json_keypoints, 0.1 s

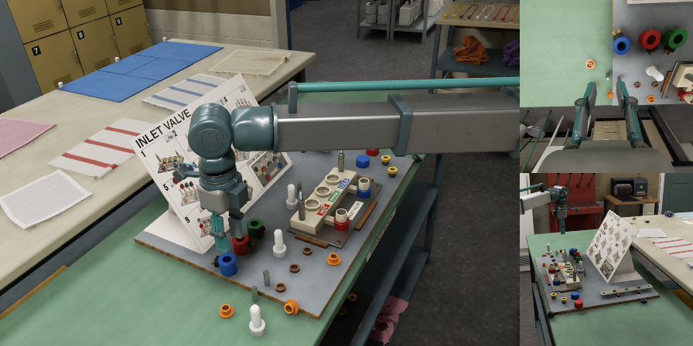R 714 453 159, 0 0 -100, 0 -100 0, 34. Camera 289 939 709, 48 -69 -54, -85 -52 -9
{"arm": {"points": [713.5, 453.4, 279.5, 713.6, 479.6, 159.3, 713.6, 426.0, 159.6]}}

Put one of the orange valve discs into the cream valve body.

{"arm": {"points": [709.2, 497.8, 236.5, 709.2, 524.6, 116.4, 709.2, 471.0, 116.5]}}
